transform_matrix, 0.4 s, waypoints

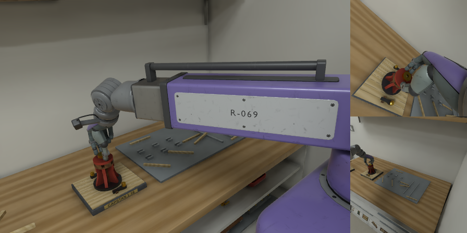R 650 237 130, -1 -1 -100, 100 1 -1, 35, tips 15 22 122, 24 72 123, 6 72 123, -8 31 78, -18 32 70. Base. Camera -27 439 498, 76 -54 -37, -60 -79 -7
matrix: -0.007 1.000 -0.009 0.650 1.000 0.007 -0.010 0.237 -0.010 -0.009 -1.000 0.130; gripper: 0.035; thumb: 0.015 0.022 0.122; index: 0.024 0.072 0.123; middle: 0.006 0.072 0.123; ring: -0.008 0.031 0.078; little: -0.018 0.032 0.070
base: 0.000 0.000 0.000

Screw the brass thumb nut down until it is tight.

matrix: -0.784 0.620 0.001 0.651 0.620 0.784 -0.002 0.237 -0.002 -0.001 -1.000 0.131; index: 0.024 0.073 0.123; ring: -0.008 0.031 0.077; little: -0.018 0.033 0.070
